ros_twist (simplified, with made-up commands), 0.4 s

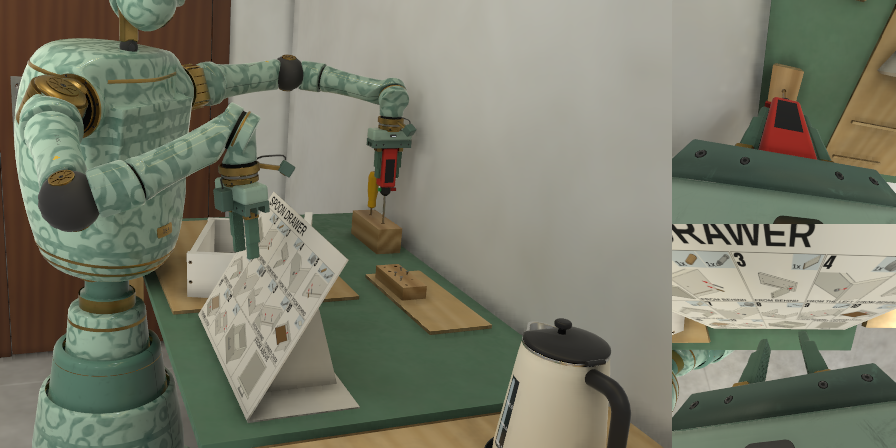R 456 -237 221, 10 5 -99, 80 -60 5, 41. L 501 551 212, 1 2 -100, -79 -61 -2, 42. Base. Camera 982 -1380 644, -29 91 -28, 94 32 7

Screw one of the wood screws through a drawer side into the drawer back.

right_twist: {linear: {x: 0.000, y: 0.000, z: 0.000}, angular: {x: 0.00, y: 0.00, z: 0.00}}
right_gripper: {position: 0.041}
left_twist: {linear: {x: 0.070, y: -0.185, z: 0.045}, angular: {x: 0.01, y: 0.00, z: -0.20}}
left_gripper: {position: 0.032}
cmd_vel: {linear: {x: 0.000, y: 0.000}, angular: {z: 0.000}}
